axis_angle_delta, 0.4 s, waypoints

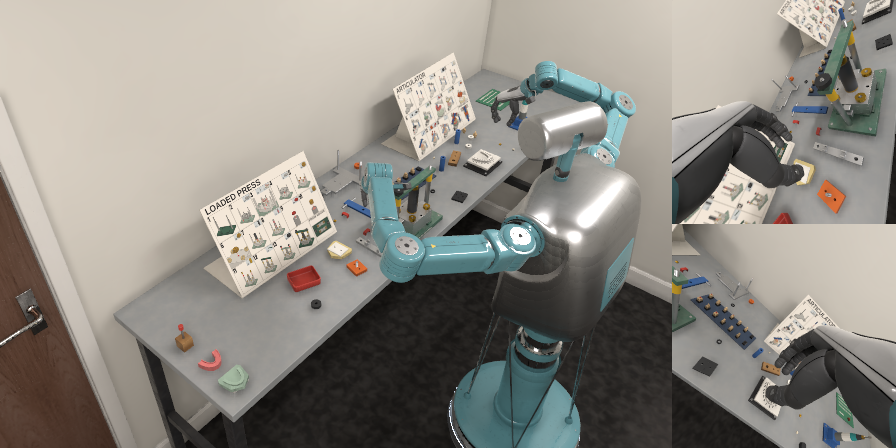R 427 -352 297, 0 0 -100, 100 0 0, 28, tips 15 25 124, 23 69 125, 7 68 126. L 521 246 227, 0 0 -100, -82 58 0, 38, tips 15 -21 124, 24 -74 125, 7 -74 125. Base. Camera -364 1402 1388, 51 -57 -64, -75 -66 0

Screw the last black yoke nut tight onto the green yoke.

right position: 0.0 0.0 0.0; rotation: -0.75 0.57 -0.34 0.1; gripper: 2.8; thumb: 0.0 0.0 0.0; index: 0.0 0.0 0.0; middle: 0.0 0.0 0.0
left position: -0.2 11.9 -4.4; rotation: 0.00 0.01 1.00 27.2; gripper: 4.2; thumb: 0.0 0.3 0.0; index: 0.0 -0.2 0.0; middle: 0.0 -0.1 0.0
base: 0.0 0.0 0.0
